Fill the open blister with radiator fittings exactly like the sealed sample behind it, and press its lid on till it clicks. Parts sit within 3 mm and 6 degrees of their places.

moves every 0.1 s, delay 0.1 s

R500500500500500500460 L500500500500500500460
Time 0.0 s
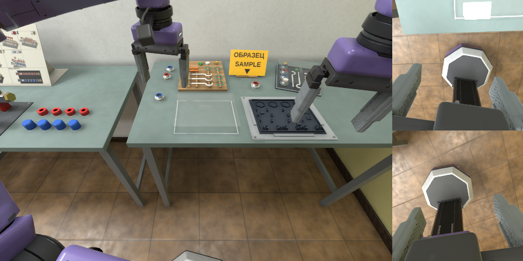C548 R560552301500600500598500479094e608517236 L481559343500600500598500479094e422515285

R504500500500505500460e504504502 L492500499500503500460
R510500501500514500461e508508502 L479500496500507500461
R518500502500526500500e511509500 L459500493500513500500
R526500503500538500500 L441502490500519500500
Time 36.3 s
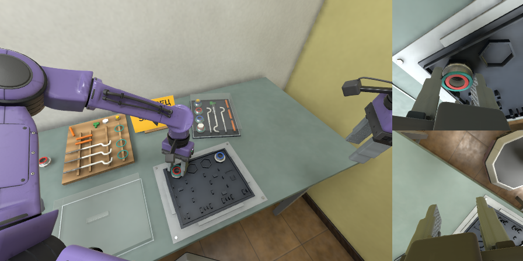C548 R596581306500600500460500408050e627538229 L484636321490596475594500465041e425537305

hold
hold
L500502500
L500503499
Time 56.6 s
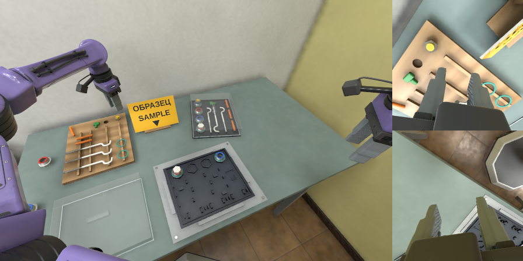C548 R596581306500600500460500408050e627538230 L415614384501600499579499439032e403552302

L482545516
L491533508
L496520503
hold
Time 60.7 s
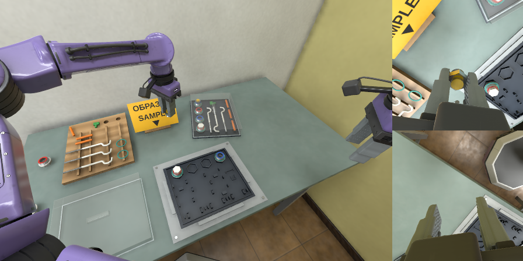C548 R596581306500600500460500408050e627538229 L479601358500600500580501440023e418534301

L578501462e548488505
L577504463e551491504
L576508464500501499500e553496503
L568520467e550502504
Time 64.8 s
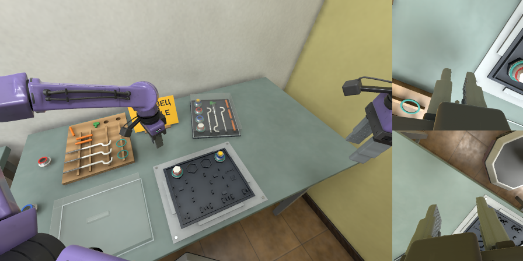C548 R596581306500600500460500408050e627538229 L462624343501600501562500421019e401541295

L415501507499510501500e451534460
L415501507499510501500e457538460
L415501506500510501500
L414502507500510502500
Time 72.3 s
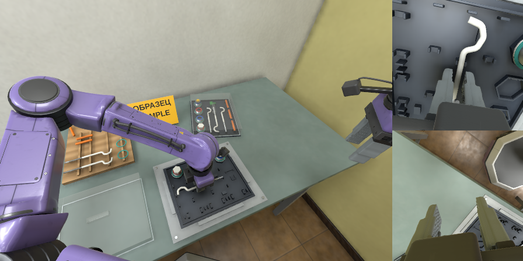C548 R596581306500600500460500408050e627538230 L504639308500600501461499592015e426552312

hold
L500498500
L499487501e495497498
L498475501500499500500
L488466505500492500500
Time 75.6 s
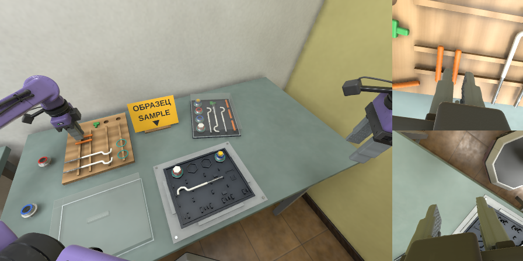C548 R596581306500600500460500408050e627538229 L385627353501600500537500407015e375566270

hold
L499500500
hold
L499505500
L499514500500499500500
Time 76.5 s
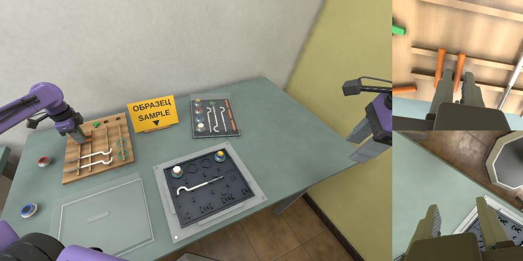C548 R596581306500600500460500408050e627538229 L384634354500600500539500408015e376566271

hold
hold
hold
L500500500500500500484
hold
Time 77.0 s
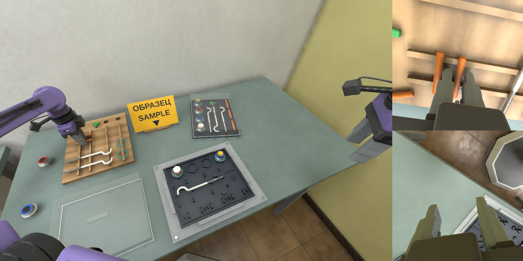C548 R596581306500600500460500408050e627538230 L384636354500600500539500408015e376566271

hold
hold
L500498499
L501489499
L505479498
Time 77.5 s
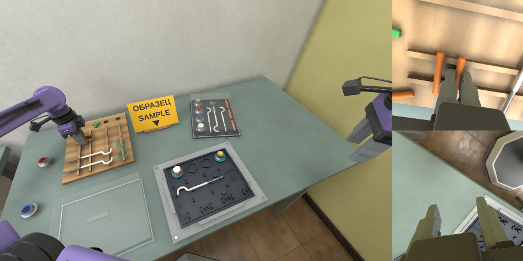C548 R596581306500600500460500408050e627538230 L384636354500600500539500408008e376566271

L521474492
L540475485
L559482477
L571489473
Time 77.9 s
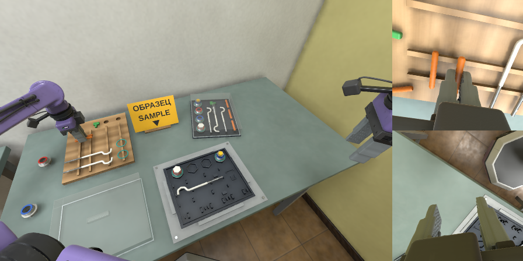C548 R596581306500600500460500408050e627538229 L390630352500600501539501408008e375568269

L579496470
L582499468
L583500467e507481514
L584500467e512476522
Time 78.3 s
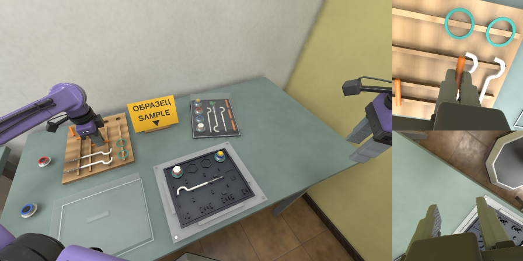C548 R596581306500600500460500408050e627538230 L413627344499600501539501408008e375568269

L584500467e518468528
L584501467e525462534
L584501467e533458538
L584501466e541458541
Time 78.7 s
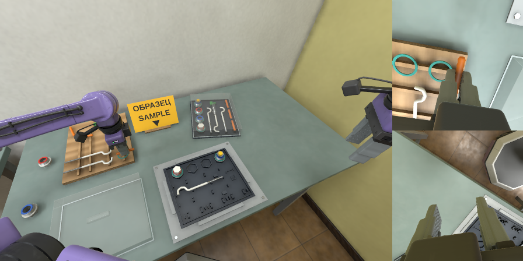C548 R596581306500600500460500408050e627538230 L439627334499600501539501408008e380558277

L583501463e548460541
L582501460e554464540
L579501455e558467536
L576501451e562470532
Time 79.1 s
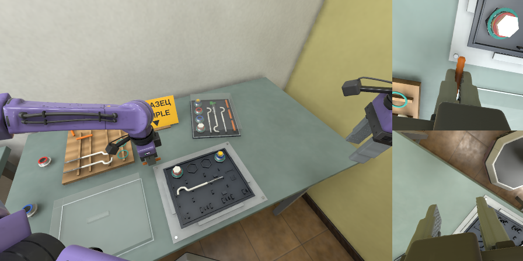C548 R596581306500600500460500408050e627538230 L465627324499600501539501408008e394545290

L569501443e562473525
L562502436e562475519
L552505431e560478514
L543509431e559482510
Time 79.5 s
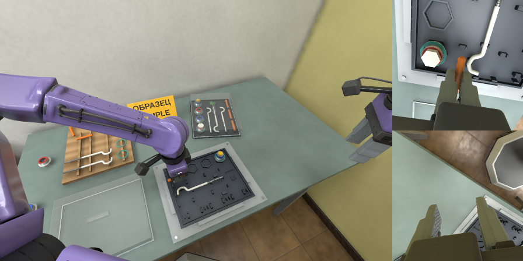C548 R596581306500600500460500408050e627538229 L488627308499600501539501408008e413535299

L530515444e550490508
L519519461e538498508
L510516478
hold
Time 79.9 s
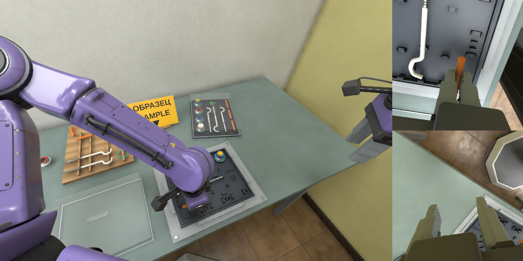C548 R595581306500600500460500408050e627538230 L499631290499600501539501408008e430530302

hold
hold
hold
hold
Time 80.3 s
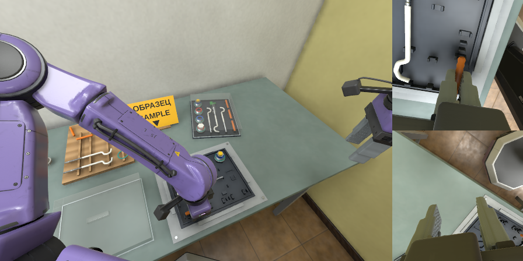C548 R596581306500600500460500408050e627538230 L501633287500600500539500408008e433531303

L499506500
L498512500500501500500
L498516500
L499515500
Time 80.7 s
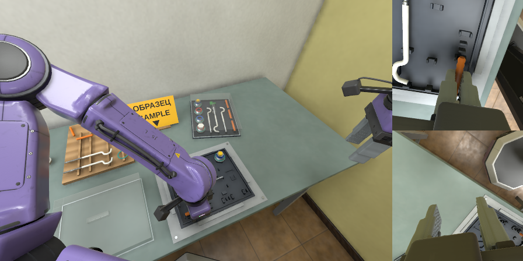C548 R596581306500600500460500408050e627538230 L500635287500600500539500408008e434531304

L500511500
hold
hold
hold
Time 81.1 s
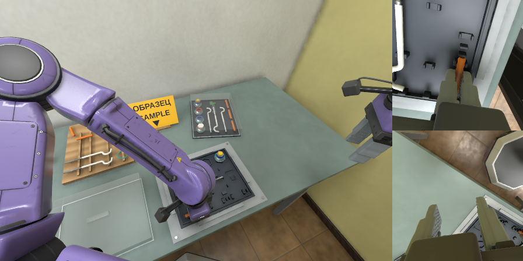C548 R596581306500600500460500408050e627538230 L500638287500600500538500408008e436533305

L500501500500500500510
hold
hold
hold
L500497499
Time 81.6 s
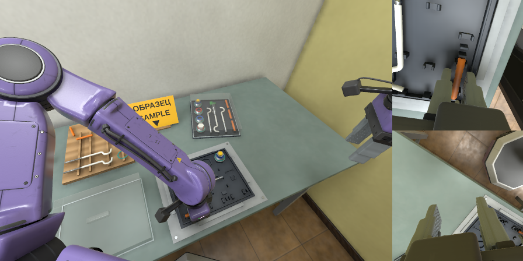C548 R596581306500600500460500408050e627538229 L500639287500600500538500408018e436533305

L500487500
L499476502e485492492
L494467513e471492489
L487465527e460497488
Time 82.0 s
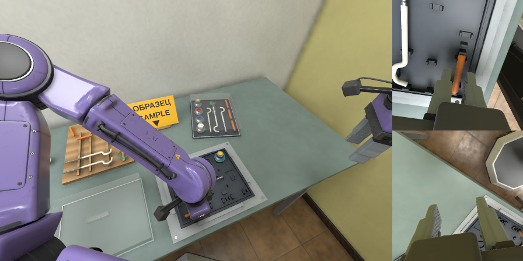C548 R596581306500600500460500408050e627538230 L500634287500600500538500408018e434531304

L477473545e452505490
L468484559500500501503e449513491
L457493564e446520490
L448498562e444524486
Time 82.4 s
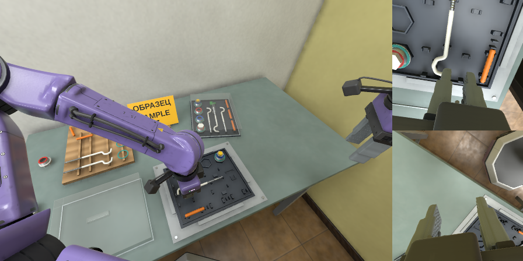C548 R596581306500600500460500408050e627538230 L493626301501600500538500407022e420532300

L439499556e441526480
L433500550
L428501545
L426501541
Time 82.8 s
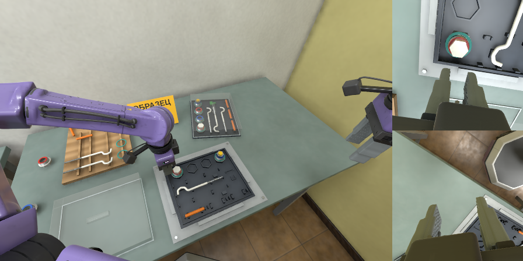C548 R596581306500600500460500408050e627538229 L474625319501600500538500408021e402540295

L424501538e453535465
L424501536e458538465
L423501534
L422501534
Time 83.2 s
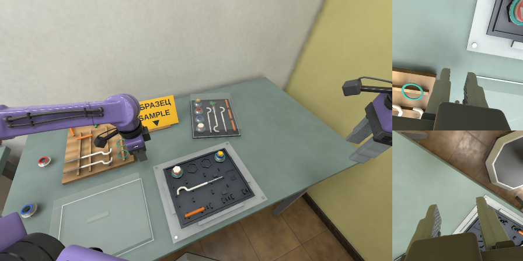C548 R596581306500600500460500408050e627538229 L451625331501600500538500407021e386550283

L422501534
L422501534
L423501534
L422501534
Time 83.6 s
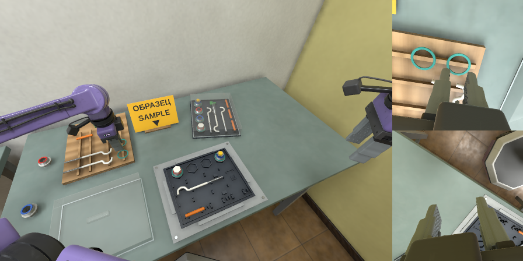C548 R596580306500600500460500408050e627538230 L426625341501600500538500407021e378561274

L422501534
L422501534500500501500
L425502533
L430502531
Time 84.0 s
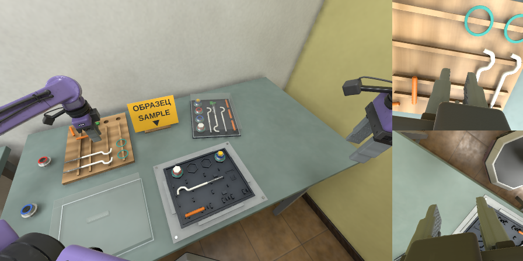C548 R596580306500600500460500408050e627538230 L402625352501600500538500407021e376564272

L443504525
L458505519
L475505511
hold
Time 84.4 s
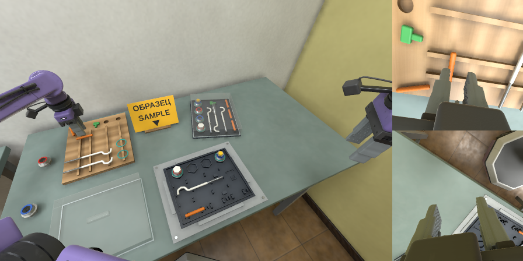C548 R596580306500600500460500408050e627538229 L385627359501600500538499407021e379561276

hold
hold
hold
L500509500500499500500
L500519500
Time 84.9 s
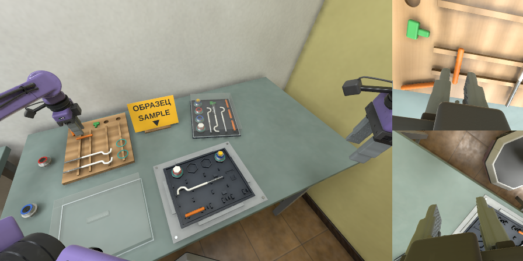C548 R596580306500600500460500408050e627538230 L382627360500600500538500407021e379561277

L499526500500499500500e501506504
L499525500e500508503
L499517501e500506501
L500509500
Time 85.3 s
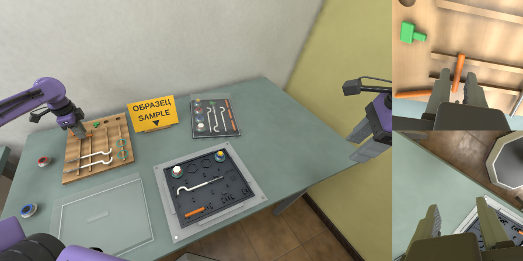C548 R596580306500600500460500408050e627538229 L382634360500600500539500408021e379562278

hold
hold
hold
hold
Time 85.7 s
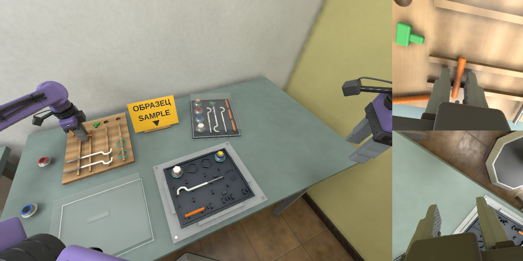C548 R596581306500600500460500408050e627538230 L382636360500600500539500408021e379563278

L499500500500500500478
hold
L500500500
hold
L501494500
L501484499
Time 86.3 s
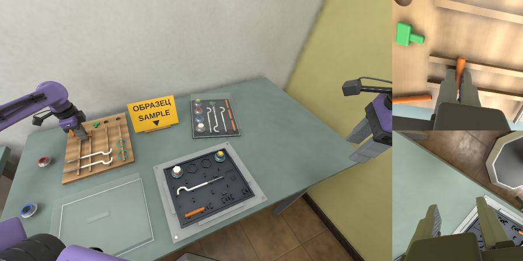C548 R596581306500600500460500408050e627538230 L382636360500600500539500408008e379563278

L512476496
L530473489
L551478482
L567486476
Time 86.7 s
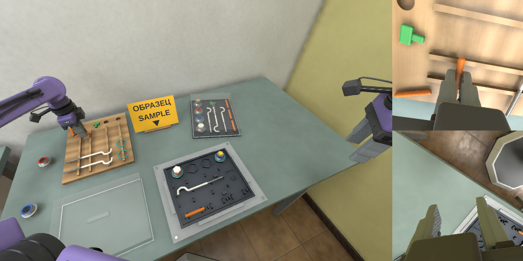C548 R596581306500600500460500408050e627538229 L385631359500600501539500408008e379563276

L577493472
L582498470
L583499469
L583500468e510484514
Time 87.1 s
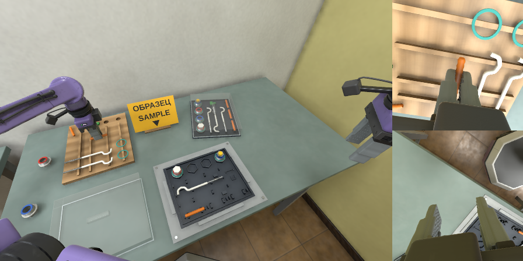C548 R596581306500600500460500408050e627538230 L408627352499600501539501408008e377562274

L584500468e515480520
L584501468
L584501468
L584501468
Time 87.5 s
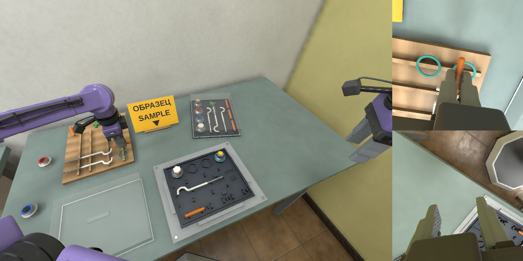C548 R596581306500600500460500408050e627538230 L434627342499600501539501408008e381556279

L584501466e541467535
L584501464e547468535
L583501462e552472534
L581501460e558474532
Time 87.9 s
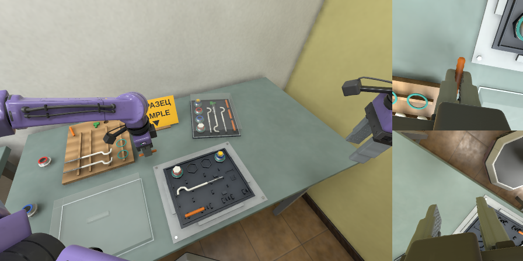C548 R596581306500600500460500408050e627538230 L460627333499600501539501408008e393545290

L579501457e561475528
L578500453e565477524
L576501449e568481520
L573501445e570483515
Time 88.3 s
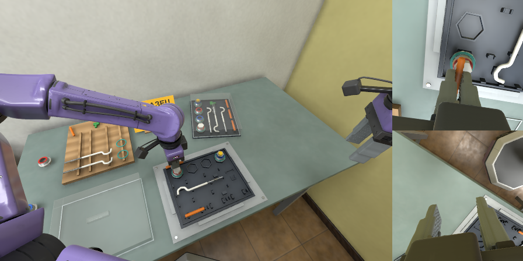C548 R596581306500600500460500408050e627538229 L485627320499600501539501408008e412537300

L569503443e571487510
L565506444e571490505
L555512452e564497503
L540518464
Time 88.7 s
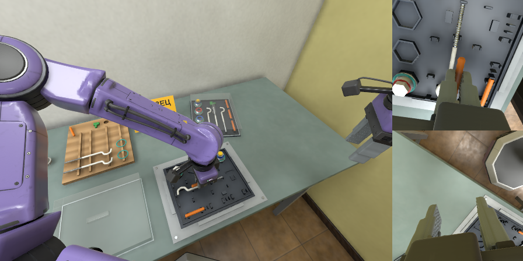C548 R596581306500600500460500408050e627538230 L508628304499600501539501408008e435531304

L525518477
hold
hold
hold
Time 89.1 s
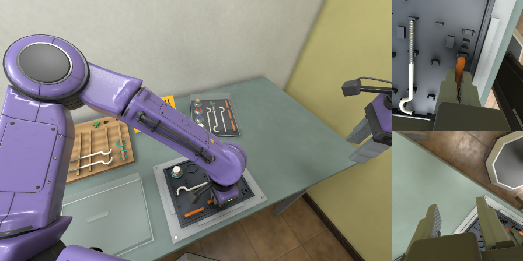C548 R595581306500600500460500408050e627538230 L518633295499600501539501408008e448532305

hold
hold
L500506500
L500512500500501500500
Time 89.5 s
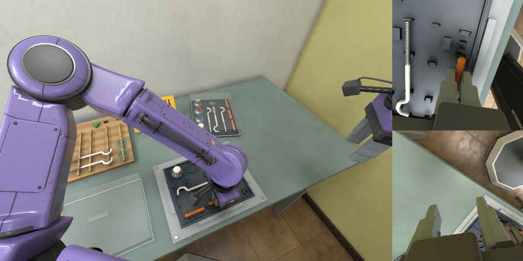C548 R596581306500600500460500408050e627538230 L518633294500600500539500408008e449532305

L500516500
L500516500
L500511500
hold
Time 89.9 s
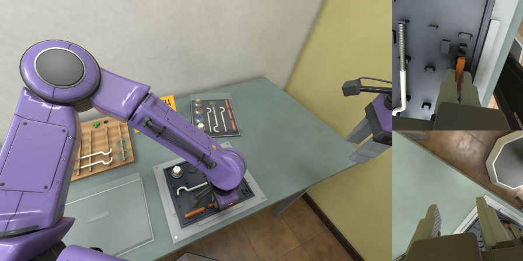C548 R596581306500600500460500408050e627538229 L518638294500600500538500408008e451534305

hold
hold
L500501500500500500510
hold
hold
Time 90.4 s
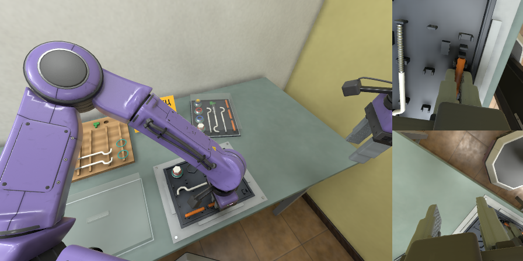C548 R596581306500600500460500408050e627538230 L518638295500600500538500408019e451534306

hold
L500494499
L500483499e491494498
L494474505500497500500
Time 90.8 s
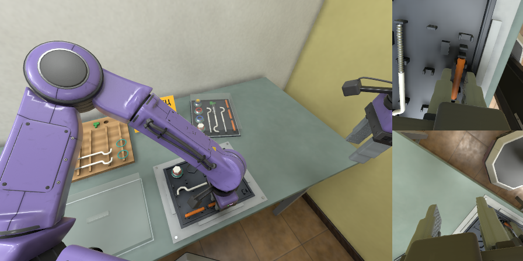C548 R596581306500600500460500408050e627538230 L518638294500600500538500408018e451534306

L483470515500493500500
L467475528500487500500
L453483540500482500500e445494493
L442491548500477500503e438500492
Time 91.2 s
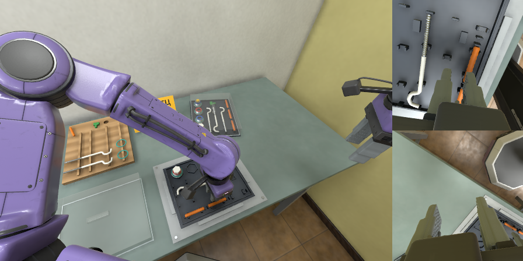C548 R596581306500600500460500408050e627538230 L512629300500600501546500411018e443531304

L436496551499475500500e437504490
L432499551499474500500e438506487
L430500549500473501500e441508483
L427500546500473501500e443510480
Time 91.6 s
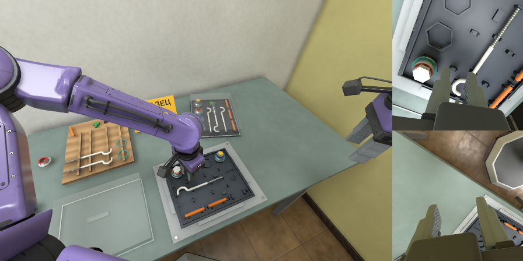C548 R596581306500600500460500408050e627538229 L493628315501600500568499426021e423531301

L426501543500473501500e446512477
L424500541500473501500e448513474
L422501538500473501500e452515473
L421501536500473501500e456517472
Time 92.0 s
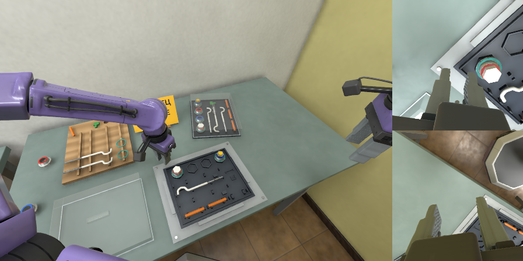C548 R596581306500600500460500408050e627538229 L469627329501600500586499449021e405535294

L420501534500473501500e460518472
L420501533500473501500e464520473
L419500532500473502500e469520475
L419500531500473502500e474520478
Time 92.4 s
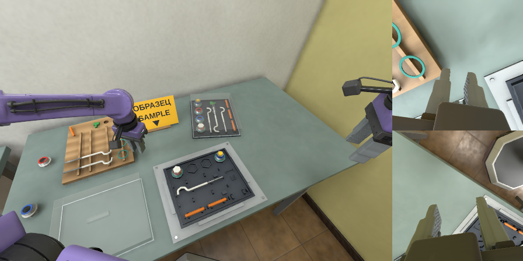C548 R596581306500600500460500408050e627538230 L444627340501600500597499477021e391541284

L419501531500473502500e480518482
L419501531500473501500e485515486
L419501531500473501500e490513492
L418500531500473501500e495509498
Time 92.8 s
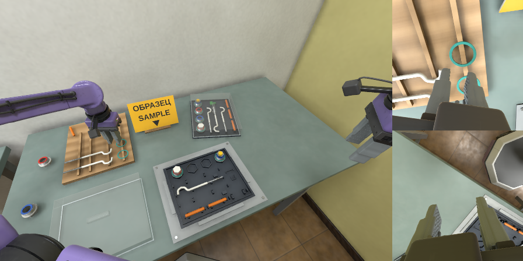C548 R596581306500600500460500408050e627538230 L419627349501600500600499506021e384547278

L418500531500473502500e500507505
L417500531500472502500e505504511
L418500531500472502500e509505517
L420500531501473501500
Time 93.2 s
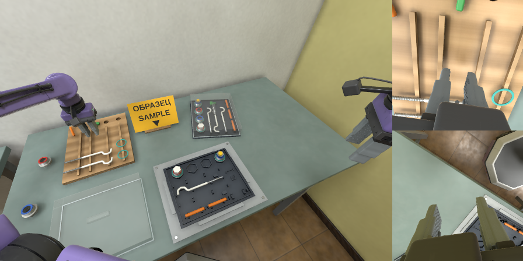C548 R596581306500600500460500408050e627538230 L394628359501600499594499535021e383550278

L422500530501474501500
L432502527501478501500
L448504521501483502500
L467505515501489502500
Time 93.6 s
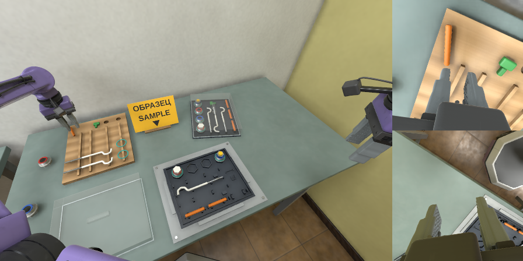C548 R596581306500600500460500408050e627538229 L370628367501600499581499559021e388553287

L483504508
hold
hold
hold
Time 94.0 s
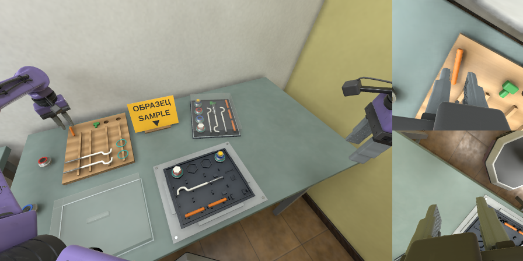C548 R596581306500600500460500408050e627538229 L364630370500600500576500565021e391556292

hold
L499509500
L499518499
L499525498
L500525499
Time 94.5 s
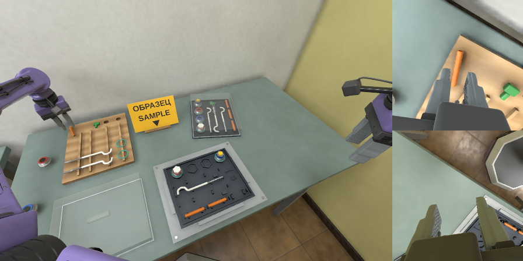C548 R596581306500600500460500408050e627538230 L363632370500600500576500565021e391557293

L500518499
hold
hold
hold
